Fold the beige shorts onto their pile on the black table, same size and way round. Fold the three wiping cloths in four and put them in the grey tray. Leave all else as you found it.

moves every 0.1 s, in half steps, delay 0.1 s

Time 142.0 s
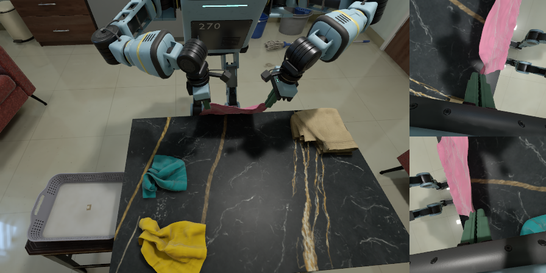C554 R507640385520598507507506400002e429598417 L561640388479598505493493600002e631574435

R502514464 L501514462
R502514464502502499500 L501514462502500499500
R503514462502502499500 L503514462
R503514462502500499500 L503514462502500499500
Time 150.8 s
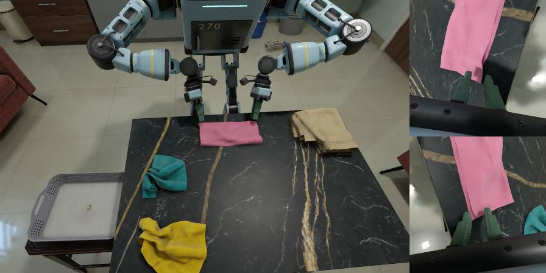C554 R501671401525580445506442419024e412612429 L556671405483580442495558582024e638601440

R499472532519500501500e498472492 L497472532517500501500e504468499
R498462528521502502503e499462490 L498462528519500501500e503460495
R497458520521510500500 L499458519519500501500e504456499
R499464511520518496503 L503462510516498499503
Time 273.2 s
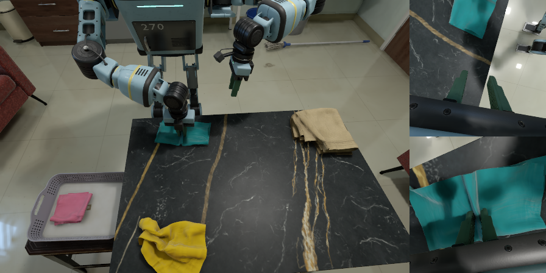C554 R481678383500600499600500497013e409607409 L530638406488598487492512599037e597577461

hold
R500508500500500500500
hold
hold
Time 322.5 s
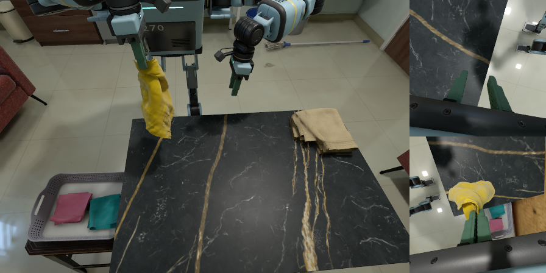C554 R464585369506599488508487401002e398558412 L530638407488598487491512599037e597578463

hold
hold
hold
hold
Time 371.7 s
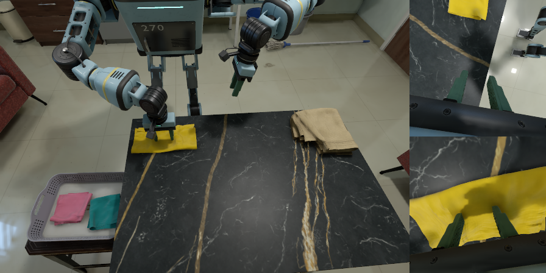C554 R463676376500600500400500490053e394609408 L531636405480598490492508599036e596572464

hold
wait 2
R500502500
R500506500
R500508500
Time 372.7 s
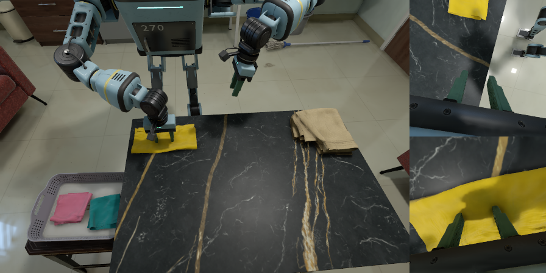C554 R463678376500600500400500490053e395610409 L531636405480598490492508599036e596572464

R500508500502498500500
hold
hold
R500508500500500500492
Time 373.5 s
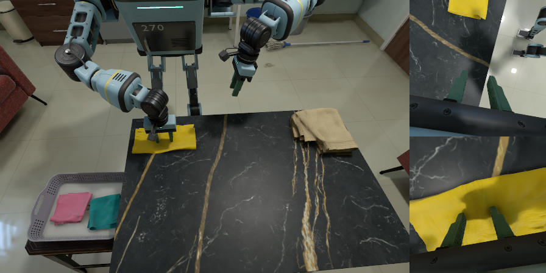C554 R463678376499600500401499490045e395610409 L531636405480598490492508599036e596572464

hold
R500510502
hold
R500510502500500500493
hold
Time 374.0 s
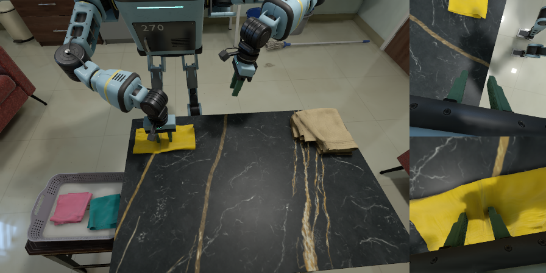C554 R463678376499600500401499490033e395610409 L531636405480598490492508599036e596572464

R500508502502500498493
hold
R500510500500502500493
R500510500500502500500
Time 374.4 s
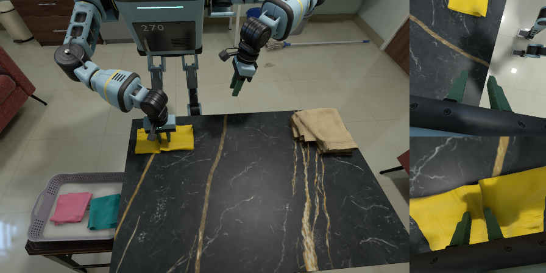C554 R463678376500600500401500490020e395610409 L531636405480598490492508599036e596572464

R500510502502500500493
hold
R500508502500500500495
hold
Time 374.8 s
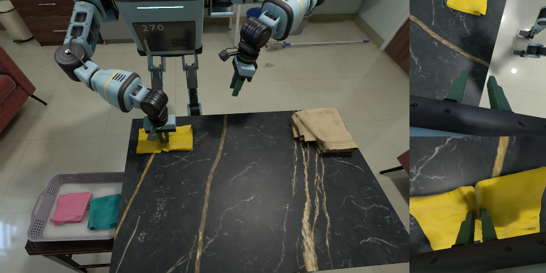C554 R463678376499600500401500490008e395610409 L531636405480598490492508599036e596572464

hold
R500510500
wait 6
R498508502
hold
R500510500
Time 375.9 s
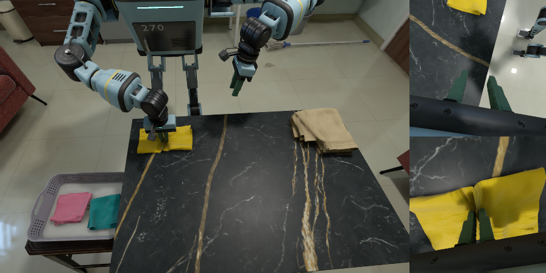C554 R463678376500600500401500490007e395610409 L531636405480598490492508599036e596572464

R500510500502500500500
hold
hold
hold
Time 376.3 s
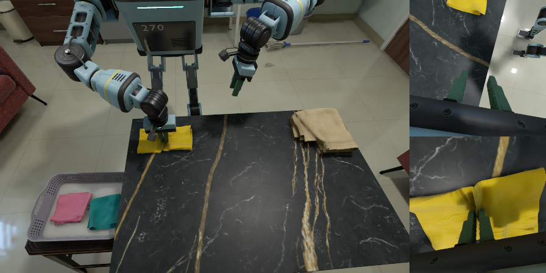C554 R463678376500600500401500490007e395610409 L531636405480598490492508599036e596572464

hold
R498508502
hold
hold
R500510500
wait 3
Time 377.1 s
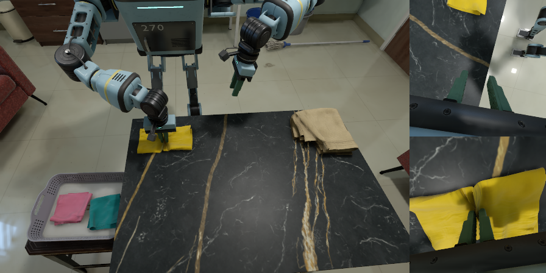C554 R463678376500600500401500490007e395610409 L531636405480598490492508599036e596572464

hold
hold
R498508502
hold
R500510500
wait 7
R498508502
hold
R500510500
hold
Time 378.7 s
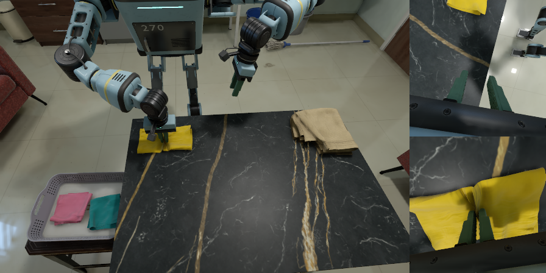C554 R463678376500600500401500490007e395610409 L531636405480598490492508599036e596572464

hold
hold
hold
hold
hold
hold
hold
hold
hold
hold
hold
hold
hold
hold
R498508502
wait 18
R500500500500500500500
hold
R500502500500500500495
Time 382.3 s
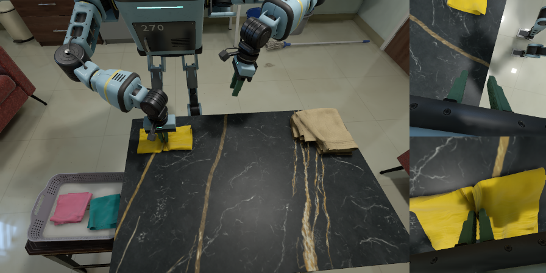C554 R463678376500600500401500490007e395610409 L531636405480598490492508599036e596572464

R500502500
hold
R500500500
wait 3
R500500500500500500510
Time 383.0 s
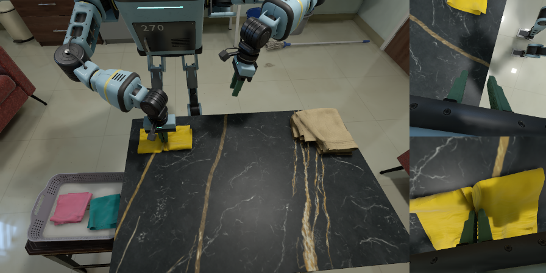C554 R463678376500600500401500490004e395610409 L531636405480598490492508599036e596572464

R500500500500500500508
hold
hold
R500502500500500500494
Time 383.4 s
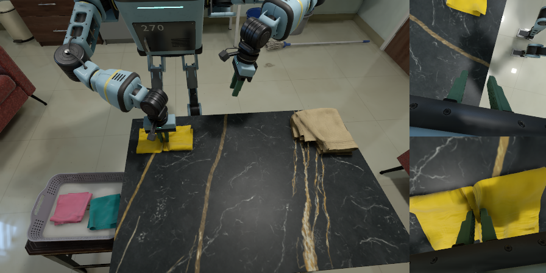C554 R463678376500600500401500490012e395610409 L531636405480598490492508599036e596572464

R500502500500500500494
hold
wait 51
R500502500500500500497
hold
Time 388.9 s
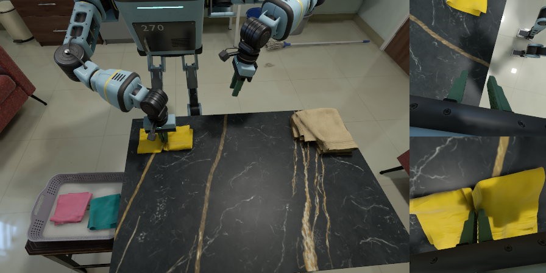C554 R463678376500600500401500490004e395610409 L531636405480598490492508599036e596572464

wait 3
R500502500500500500504
hold
R500492500
R500482500
R500472500
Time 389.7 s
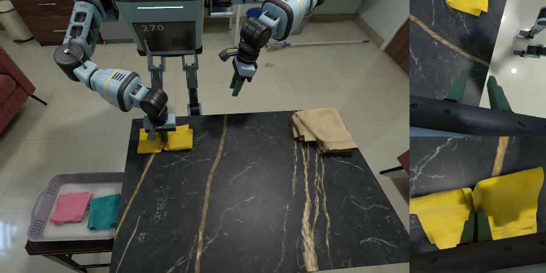C554 R463676376500600500401500490004e395609408 L531636405480598490492508599036e596572464

R500466500
R498464500
R498466500
R500466500
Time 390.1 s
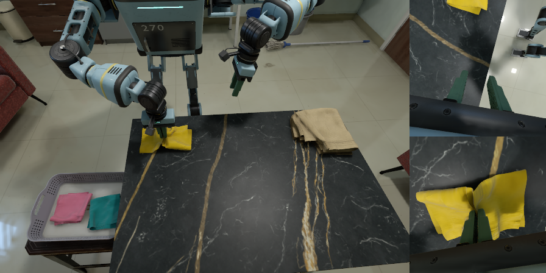C554 R463669376500600500401500490004e393605408 L531636405480598490492508599036e596572464

R500464500
R500466500
R500466500
R500466502
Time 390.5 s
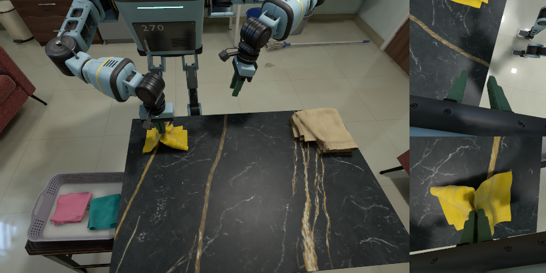C554 R463662376500600500401500490004e393602407 L531636405480598490492508599036e596572464

R500466500
R500466500
R500466500
R498466500
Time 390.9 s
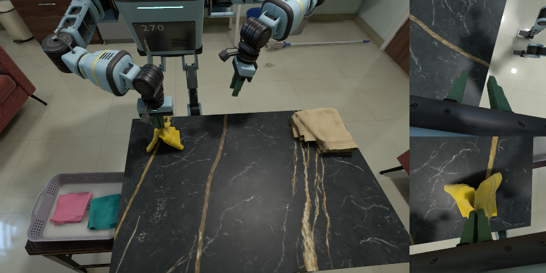C554 R463654376500600500400500490004e392598407 L531636405480598490492508599036e596572464

R498466500502502500500
R498466500
R496466500
R496466500
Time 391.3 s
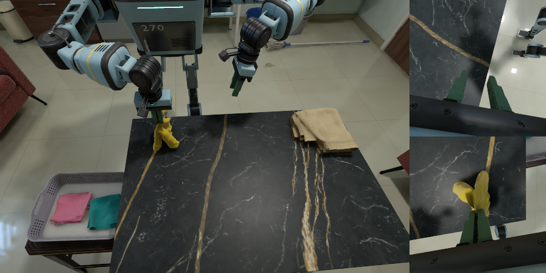C554 R463647376500600501400500491004e392594406 L531636405480598490492508599036e596572464

R496466500
R496468499
R496468499
R496470500500502500500
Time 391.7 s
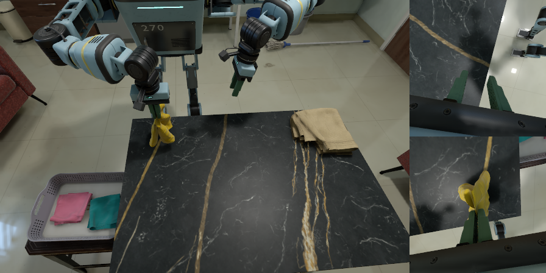C554 R462640376500600501400500491004e391591406 L531636405480598490492508599036e596572464

R496474500
R498482500
R500488498
R500494500
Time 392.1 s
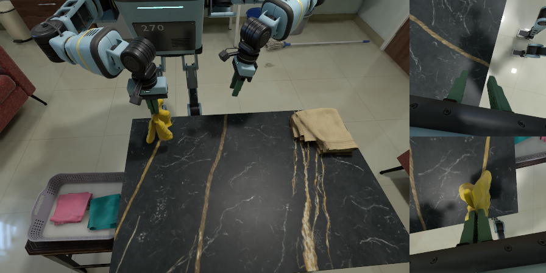C554 R461636376500600501400500492004e391589406 L531636405480598490492508599036e596572464

hold
hold
hold
hold
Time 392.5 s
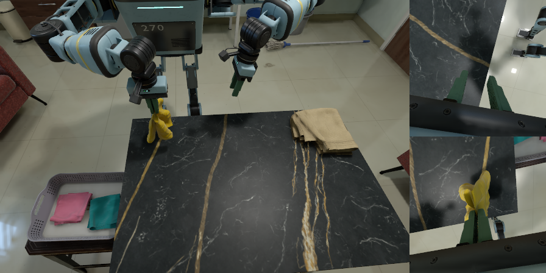C554 R461635376500600501400500492004e391589406 L531636405480598490492508599036e596572464

hold
hold
hold
hold
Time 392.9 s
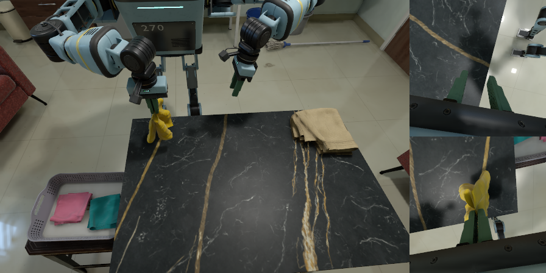C554 R461635376500600501400500492004e391589406 L531636405480598490492508599036e596572464

hold
hold
hold
hold
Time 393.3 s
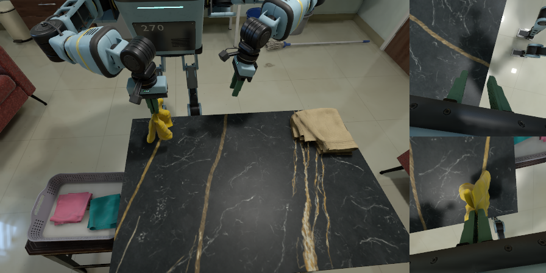C554 R461635376500600501400500492004e391589406 L531636405480598490492508599036e596572464

hold
hold
hold
hold
